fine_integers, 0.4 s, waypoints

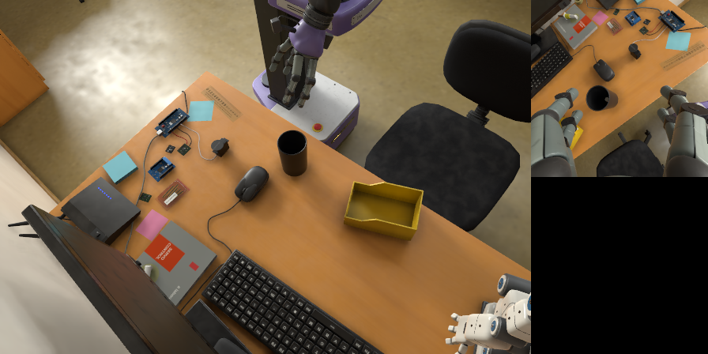R 244 -435 227, -15 -53 -84, -81 55 -20, 115, tips 18 -65 147, 18 66 148, -18 66 148, -18 -66 148. Camera 681 -878 923, -40 28 -87, 75 65 -13
24352,-43533,22748,11865,-24168,5948,11478,1842,-6524,14729,1842,6554,14758,-1842,6555,14758,-1842,-6557,14757

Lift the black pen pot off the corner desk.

26489,-43743,19957,14679,-21327,6969,10632,1842,-5807,14761,1842,6059,14903,-1842,6059,14903,-1842,-6062,14902
